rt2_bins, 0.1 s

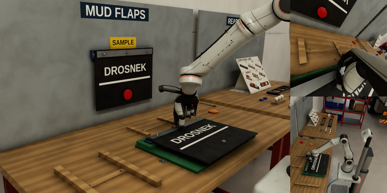R 621 -45 41, 2 0 -100, 65 -76 1, 0, tips 22 53 154, 31 79 156, 9 63 93, -14 60 82, -31 58 75. Base. Camera -71 893 460, 68 -70 -23, -72 -70 1

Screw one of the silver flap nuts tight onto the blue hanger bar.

0 128 128 128 128 127 116 255 128 128 128 128 128 128 128 128 128 128 128 128 128 128 128 128 128 128
